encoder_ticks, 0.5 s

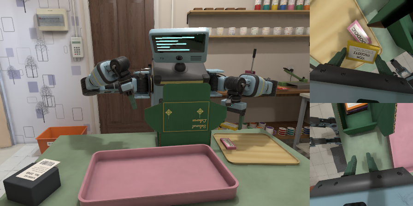R joints 128 65 -67 112 114 -102 -36, 445 -287 204, 0 28 -96, 100 0 0, 30. L joints 124 44 -79 110 94 -100 12, 488 196 99, 0 -1 -100, -81 -58 0, 83. Torso joints 309. Base. Camera 1382 -257 472, -96 7 -27, 8 100 -1
3508,2782,1287,3319,3342,892,1633,30,3458,2551,1145,3301,3122,915,2184,83,309,0,0,2048

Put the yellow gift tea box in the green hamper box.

3509,2782,1287,3318,3342,892,1634,30,3495,2498,1138,3350,3164,916,2534,80,309,0,0,2048
